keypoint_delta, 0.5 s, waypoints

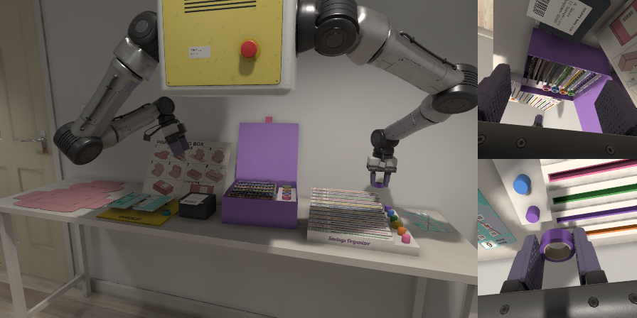R 545 302 1041, 1 100 7, -96 -1 27, 35. L -222 180 1065, 39 92 -1, 3 0 100, 94. Base. Camera 1253, 0 20 98, 100 0 0

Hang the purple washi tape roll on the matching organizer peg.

R545567503496500501506500498 L500500500 B500500500
